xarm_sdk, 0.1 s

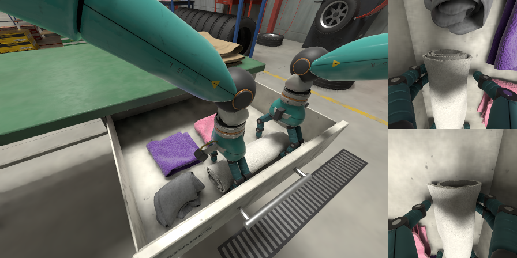R 510 -249 683, -8 3 -100, -86 -52 5, 82, tips 0 -50 145, 12 49 147, -12 49 146. L 411 -83 683, -2 -8 -100, 87 49 -6, 82, tips 0 49 145, 12 -49 146, -12 -49 147. Base. Head 0 43. Camera 191 0 1038, 73 0 -68, 0 -100 0
right.set_servo_cartesian([510.3, -249.1, 683.5, 176.8, 3.8, -59.1])
right.set_gripper_position(555)
right.move_thumb(0.0, -50.2, 145.5)
right.move_index(11.5, 49.2, 146.6)
right.move_middle(-11.5, 49.2, 146.3)
left.set_servo_cartesian([410.6, -83.2, 682.9, -176.6, 3.3, 119.5])
left.set_gripper_position(550)
left.move_thumb(0.0, 49.5, 145.5)
left.move_index(11.5, -49.1, 146.4)
left.move_middle(-11.5, -49.4, 146.7)
base.move(0.0, 0.0, 0.0)
head.move(0.0, 42.9)

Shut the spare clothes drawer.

right.set_servo_cartesian([512.4, -249.0, 683.5, 177.5, 4.0, -59.1])
right.set_gripper_position(554)
right.move_thumb(0.0, -50.4, 145.5)
right.move_index(11.5, 49.6, 146.7)
right.move_middle(-11.5, 49.7, 146.4)
left.set_servo_cartesian([411.8, -82.1, 682.9, -177.7, 3.4, 119.4])
left.set_gripper_position(549)
left.move_thumb(0.0, 49.8, 145.5)
left.move_index(11.5, -48.6, 146.5)
left.move_middle(-11.5, -49.7, 146.6)
base.move(0.0, 0.1, 0.0)
